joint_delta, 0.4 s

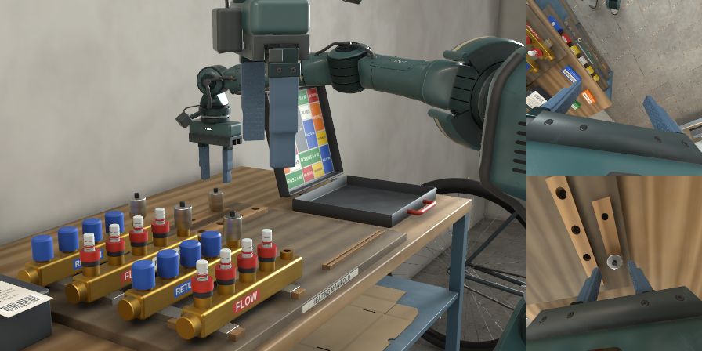R joints 103 69 -119 41 -74 82 -75, 425 -677 110, 0 0 -100, 71 -71 0, 48. L joints 134 33 -119 74 -55 98 -146, 504 230 362, 0 0 -100, 0 100 0, 110. Torso joints 420. Base. Camera 634 842 480, -20 -95 -24, -98 20 0

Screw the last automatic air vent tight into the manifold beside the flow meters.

R465493505488517477493492 B500500500
